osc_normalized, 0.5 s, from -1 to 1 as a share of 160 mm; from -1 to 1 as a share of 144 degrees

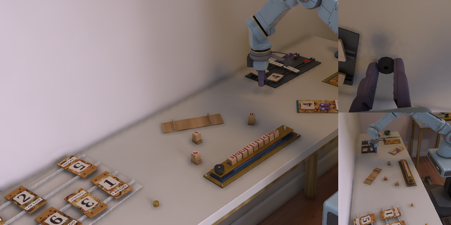R 659 -129 47, 0 0 -100, -54 84 0, 24. Camera -297 951 788, 70 -51 -50, -63 -77 -11

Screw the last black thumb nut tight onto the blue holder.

[-0.353, 0.200, 0.152, 0.000, -0.001, 0.235, 1.00]
